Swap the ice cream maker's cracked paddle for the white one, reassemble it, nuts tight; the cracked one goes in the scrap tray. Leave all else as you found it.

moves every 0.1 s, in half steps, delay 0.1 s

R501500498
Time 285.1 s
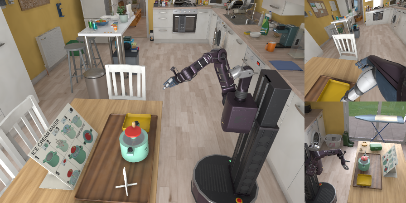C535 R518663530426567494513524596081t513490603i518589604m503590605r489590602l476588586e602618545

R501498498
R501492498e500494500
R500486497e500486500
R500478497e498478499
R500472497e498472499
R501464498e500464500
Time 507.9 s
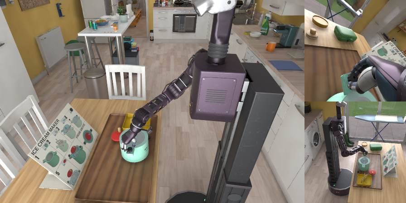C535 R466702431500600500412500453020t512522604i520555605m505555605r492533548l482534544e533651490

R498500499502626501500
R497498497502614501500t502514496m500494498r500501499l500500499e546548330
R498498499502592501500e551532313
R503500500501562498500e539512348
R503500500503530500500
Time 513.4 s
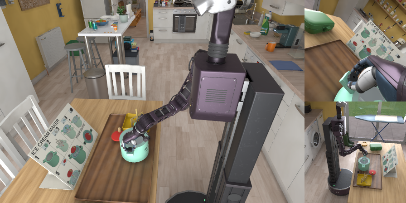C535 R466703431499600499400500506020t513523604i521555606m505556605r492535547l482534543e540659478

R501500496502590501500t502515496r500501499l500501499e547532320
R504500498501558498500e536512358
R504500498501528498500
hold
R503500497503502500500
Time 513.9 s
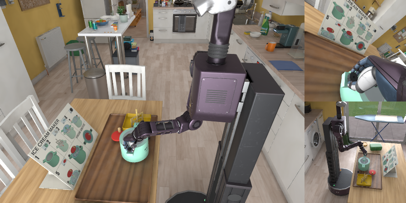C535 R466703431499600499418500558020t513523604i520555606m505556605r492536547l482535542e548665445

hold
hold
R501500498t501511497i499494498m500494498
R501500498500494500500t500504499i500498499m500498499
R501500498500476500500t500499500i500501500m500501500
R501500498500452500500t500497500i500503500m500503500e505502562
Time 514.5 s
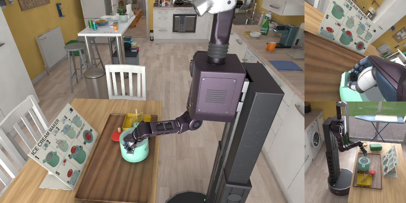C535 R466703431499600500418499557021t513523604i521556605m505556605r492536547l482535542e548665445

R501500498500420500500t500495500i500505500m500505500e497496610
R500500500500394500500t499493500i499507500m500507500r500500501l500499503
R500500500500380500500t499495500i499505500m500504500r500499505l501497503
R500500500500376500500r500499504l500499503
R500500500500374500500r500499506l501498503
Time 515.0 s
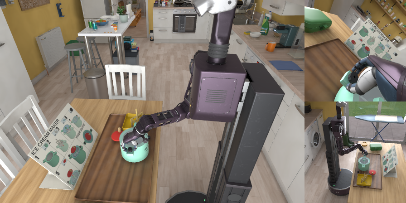C535 R466703431499600501400499490035t513516604i520563606m505564606r492535548l482534545e546663470

R499498502500376497500l500500504
R497498503500378497500i500499500r500500504
R496498502498378499500
R497498500498378499500r500500501l500500501e410452495
R497496497498378499500
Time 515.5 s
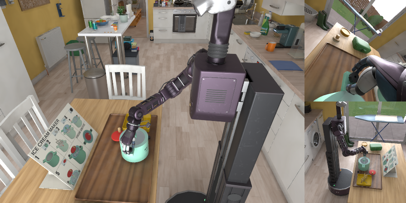C535 R466703431499600502461501408036t512515604i520563605m505564606r492534555l482533549e525646492

R500496494498376499500
R500496494498378499500e398450441
R500496497498398499500e406440447
R497496500501426498500e428446458
R500496500501458498500
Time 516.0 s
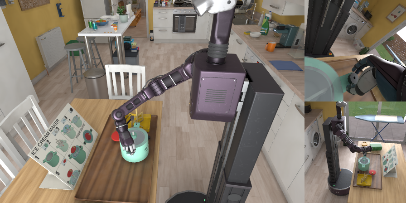C535 R466703431499600500556500417036t512515604i520563605m505564606r492534555l482533550e503635481

hold
hold
hold
hold
R500500497t500505500i500495500m500494500
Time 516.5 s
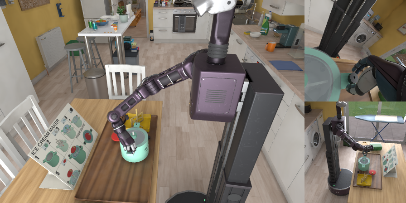C535 R466703431500600500570500429036t512515604i520563605m505564606r492534555l482533550e498632478

Re493490499
Rt500505500i500494500m500494500
Rt500504500i500494500m500494500
R501500498500502500500t500504500i500494500m500494500e496492502
Rt500504500i500500499m500499499e493488502
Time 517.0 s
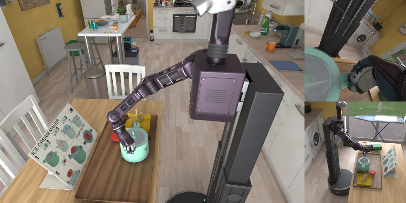C535 R466703431500600500570500428023t513521605i520556606m505556606r492534555l482533550e497630478

Rt500504499i500497499m500497498
R498500499500506500500t501509497i499494498m500494497r500500498l501500499
R501500498500522500500t501514496i499490498m499491497l501500498e506496521
R501498498500546500500r500500497
R500498500500578500500t502514496l500500498
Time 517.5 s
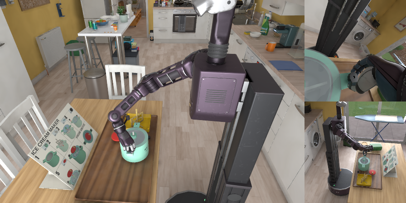C535 R466703431500600500562500422020t512522604i521555605m505555605r492534554l482533548e497629479

R500500500500604500500r500500498l500500498
R502500501499610502500r500500498
R502500501499604502500i498491497r500500498l501501498
R501500498500600500500e558516543
R503500497500598500500t503513497i498490497r500500498l500500498e579552524
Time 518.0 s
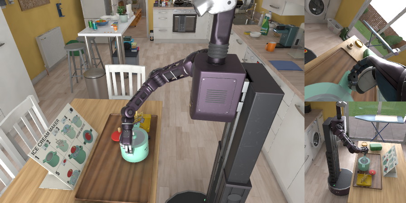C535 R466703431500600501483501401020t512523604i521556606m505555605r492534550l483534545e507629495

R503500497499600502500
R503500497500608503500
R501500498500620503500t504514496r499501498l500501499
R501500498500626503500
R501500498500622503500
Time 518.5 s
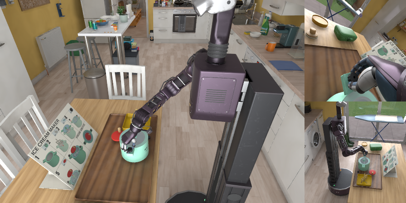C535 R466703431500600500411500454020t511523604i521555605m504555605r492534548l482534544e527645494

R501500498502602501500
R501500498502580501500
R501498498502568501500
R498496496500564503500e546542380
R498498496500562500500e569544331
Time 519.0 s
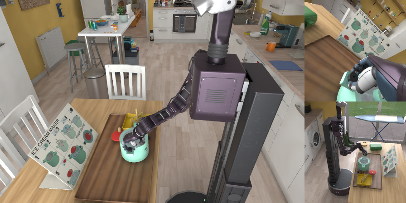C535 R466703431499600500404499527020t512522604i521555605m504554605r491535547l482534543e538660474

R501500498501560498500e562526324
R504500498503540500500t505516496i498493498m501495498r500501499l500501499e530506390
hold
hold
hold
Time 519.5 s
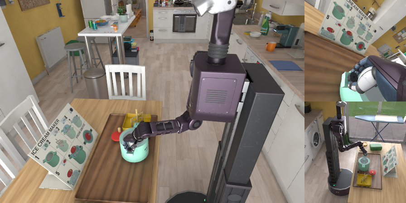C535 R466703431499600500418499557020t512522604i520555606m505555605r491536547l482535542e548665445

hold
R501500498501500498500t502507498i499495499m500497499
R501500498501496498500t499500500i500499500m500499500
R501500498500476500500t500498500i500502500m500502500
R500500497500452500500t500496500i500504500m500504500e504502564
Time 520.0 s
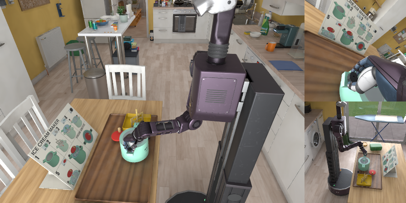C535 R466703431500600500417499555022t512521604i520556606m505555606r491536547l482535542e548665445

R501500498500418500500t500493500i500508500m500508500r500500501l500499501e495494611
R498500499500394500500t500495500i500507499m500508499r500499503l500498504
R499500502500380500500i500504499r500497504l500499503
R500498500498376499500i500500499m500501500r500499505l501499505
R500498500498376499500i500499500
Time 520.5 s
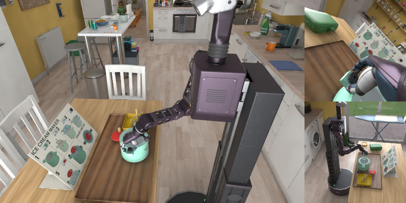C535 R466703431499600501402500478036t513515604i520564605m505565605r492534550l481534545e546662470

R499498502498378499500r500500503l501499503
R497500503498378499500m500499500
R497500503498378499500r500500502l500500501
R497498500498378499500l500500501
R497496497498378499500
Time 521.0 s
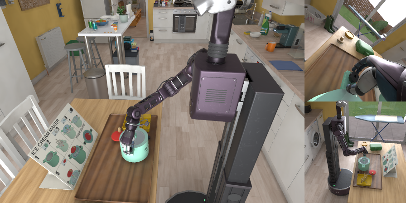C535 R466704432499600501471501404036t513515604i520563605m505563605r492534554l482533549e524645492

R500496494498376499500r500500501
R500496494498380499500e404456437
R500496494498400499500e409446444
R497496500501426498500e428448455
R500496500501458498500
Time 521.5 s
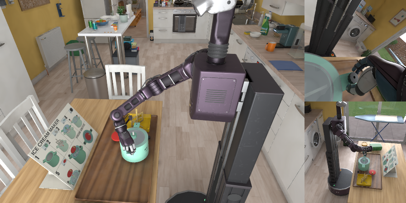C535 R466703431499600499561500421036t513515604i520563605m505563605r492534555l482533550e502635481

hold
hold
hold
hold
Rt500505500i500495500m500495500
Re494492500
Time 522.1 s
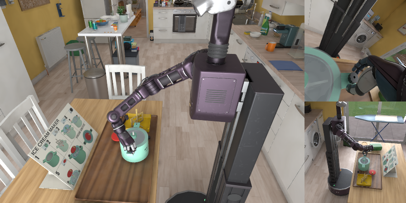C535 R466703432500600500570500429036t513515604i520563605m505563605r492534555l482533550e498632477

R501500496502502501500i500495500m500495500
Rt500504500i500495500m500495500
Ri500495500m500495500
R501500498500502500500t500504500i500495500m500495500
R501500498t500503499i499499499m500499499
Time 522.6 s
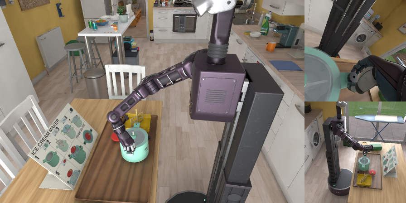C535 R465703431499600500570501428023t513520604i520556605m505556606r492534555l482533550e497631478

R501500498500506500500t501509498i499497499m500497498r500500498l500500499
R501500498500522500500t501515496i499494498m500494497l500500498
R501498498500546500500i499493498r500500497l501500498
R501498498500578500500t502515496i499492498m499492497l501500498
R501500498500602500500r500500498l501500498e555504575
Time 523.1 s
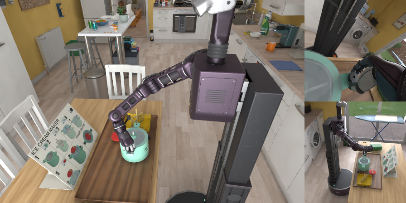C535 R465703431500600500558501418021t512522604i520555605m506556605r492534553l482533548e499631481

R501500498499612502500t502512497i499494499m500493498r500500498l500500498
R503500500499608502500t502513497i499493499m500493498r500500498l500500498
R503500497499604502500t502514496i499493498r500500498l500500498e567526541
R503500497499604502500m499492497r500500498e588560517
R503500497499608502500r500501498l500501498
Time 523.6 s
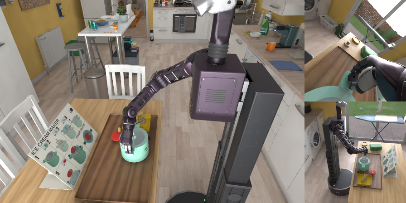C535 R466703431500600501472501404020t512522604i520555605m505556605r492533550l482533545e513633497

R503500497500616500500
R500500497502620501500
R500500497502626501500
R501500498502626504500t504514496r500501499l500501499
R501500498503624503500
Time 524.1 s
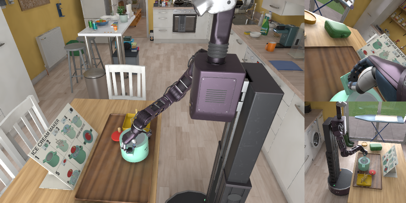C535 R466703431501600500405500470020t512522604i520555605m505555605r492534548l482534543e535653487

R498498496502614501500e554558331
R500498497502594501500e559542309
R504500498503566500500r499501499e547518336
R504500498504534498500
hold
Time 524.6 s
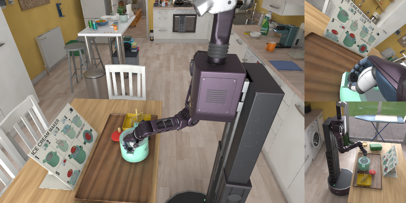C535 R466703431499600499415499553020t512522604i520554605m505555605r492535547l482535543e547665449

hold
Rt501510498i499495499m500494498
Rt501508498i499496499m500495498
Rt500503499i500498499m500498499
R501500498500498500500t500499500i500501500m500501500
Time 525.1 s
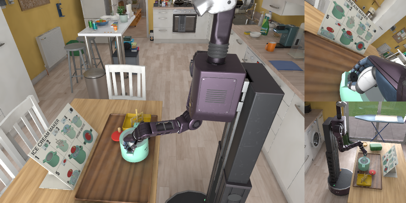C535 R466703431499600500418499557021t513522604i520555605m505555605r491536547l482535542e548665445

R501500498500480500500t500497500i500502500m500503500
R501500498500458500500t500496500i500504500m500504500
R500500500500426500500t500494500i500507500m500507500r500499503l500499503e498496598
R500500500500398500500t500496500m500505500
R499500502501382498500i499503500r500499506l500499505
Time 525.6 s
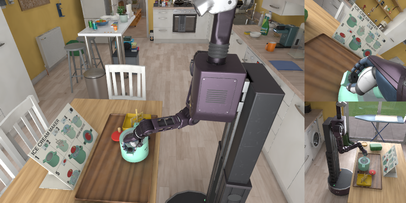C535 R466703431499600501403499525033t513516604i520562605m505562605r491535548l482534544e549665454

R500500500500376500500r500499504l500499503
R500498500498376499500m501500500r500500503l500500501
R500498500498376499500r500500502l501500501
R499498502500378497500
R497500503500380497500
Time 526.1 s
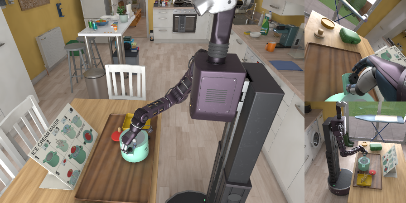C535 R466703431499600501431500427036t513515604i520563605m506563605r491534554l482533548e535653487

R496498502498378499500r500500501l500500501
R496496499498376499500l500500501
R498496496498376499500l500500501
R501496493497378497500r500499501e405458439
R501496496500396497500e409448444
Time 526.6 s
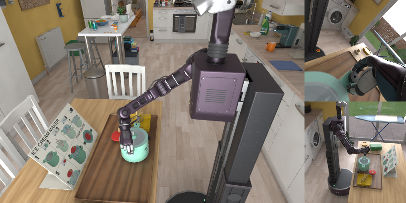C535 R466703431499600501528501404036t513515604i520563605m506563605r491534555l482533549e512641487

R498496499501420498500l501500501e423446451
R499498502501452498500
hold
hold
R503498497
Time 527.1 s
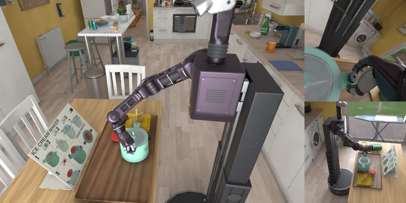C535 R466703431500600500570500429036t513515604i520563605m506563605r491533556l482533550e498632477

hold
Rt500505500i500495500m500495500
Re497492503
Ri500495500m500495500
Rt500503500i500495500m500495500e495488503
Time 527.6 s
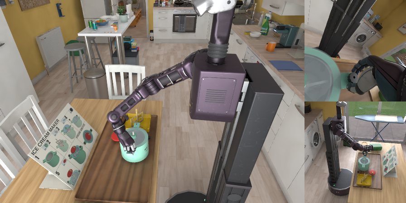C535 R466703431500600500570500428027t513519604i520559605m506559605r491533556l482533550e497631477

R500498497500502500500t499503500i500495500m500495500
Rt499503500i500495500m500497500e495490503
Rt499500500i500499500
R501498498502502501500t500506499i500497499m499496498r500500499l500500499e495490503
R501500498500510500500t501511497i499494498m499493497r500500497l500500498e499490510
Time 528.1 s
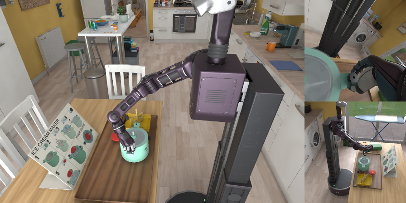C535 R466703431500600500569500428023t513520604i520556606m506556606r491533556l482533550e496629478

R500500497500526500500t502515496i499492498m499492497
R501500498500550500500i499493498l501500498
R501498498499580502500i499492498m500491497r500500498l501500498
R500500500499602502500t500514496r500500498
R500500500500608500500r500500498l500500498
